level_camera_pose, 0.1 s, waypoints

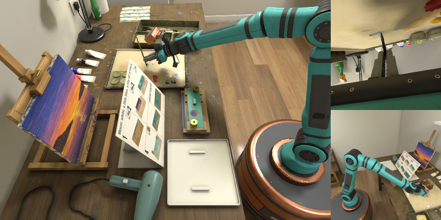R -126 706 909, -87 47 13, -14 0 -99, 6. Base. Camera 763, -3 78 62, 100 4 0
R469677477413547513486500401006 B500500500

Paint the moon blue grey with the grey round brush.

R469677479413548512486500401000 B501499500
